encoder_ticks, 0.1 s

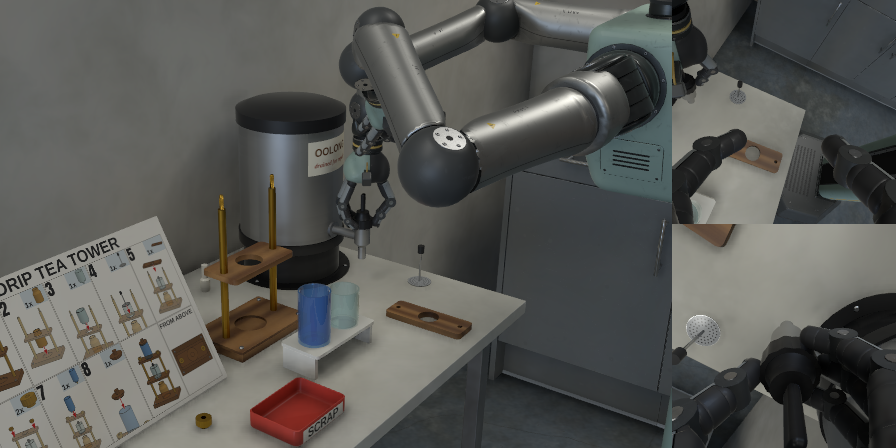R joints 97 -4 -115 66 -69 16 127, 581 43 911, 1 0 -100, 82 57 1, 36, tips 0 -23 144, 23 20 145, 0 30 147, -23 16 144. L joints 59 76 -36 127 -70 38 173, 405 183 1152, -1 -76 -65, -95 -19 24, 54, tips 0 37 145, 23 -99 132, 0 -35 147, -23 -99 132. Torso joints 760. Base. Camera -279 1543 1594, 49 -79 -37, -85 -53 1
3154,2003,744,2796,1261,2230,3491,36,0,-23,144,23,20,145,0,30,147,-23,16,144,2724,2907,1642,3498,1248,2483,4013,54,0,37,145,23,-99,132,0,-35,147,-23,-99,132,760,0,0,2048

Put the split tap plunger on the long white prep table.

3189,1990,678,2815,1323,2283,3223,21,0,-5,137,23,12,143,0,11,143,-23,12,144,2721,2910,1642,3499,1251,2482,4012,54,0,37,145,23,-103,128,0,-35,147,-23,-103,128,761,0,0,2048
